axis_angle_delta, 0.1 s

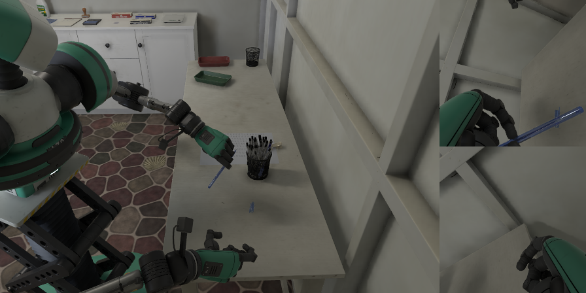R 584 -6 896, -6 91 -40, 98 -2 -20, 32, tips 16 15 108, 16 80 109, 6 44 74, -9 40 66, -21 39 59. L 483 266 885, 46 32 -83, -77 62 -19, 0, tips 18 -37 106, 20 -54 108, 7 -45 63, -10 -43 55, -22 -42 50. Camera 724 -475 1522, -27 76 -59, 94 33 -1

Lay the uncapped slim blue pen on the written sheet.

right position: 0.0 0.0 0.0; gripper: 3.3; thumb: 0.0 0.0 0.0; index: 0.0 0.0 0.0; middle: 0.0 0.0 0.0; ring: 0.0 0.0 0.0; little: 0.0 0.0 0.0
left position: -3.0 4.5 -1.6; rotation: -0.65 0.53 0.55 10.8; gripper: 0.1; thumb: 0.0 -0.8 -0.5; index: 0.0 0.8 -0.5; middle: 0.0 0.0 0.0; ring: 0.0 0.0 0.0; little: 0.1 0.1 0.1
